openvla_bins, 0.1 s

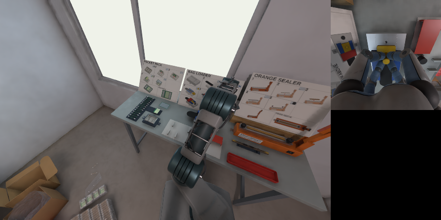R 337 51 780, -1 70 72, -95 22 -23, 13, tips 0 -15 157, 17 0 157, 0 17 157, -15 0 158. Base. Camera 1520, 0 -70 -71

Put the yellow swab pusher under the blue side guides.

123 126 130 128 128 128 1 128 128 128 128 128 128 128 128 128 128 128 128 128 128 128
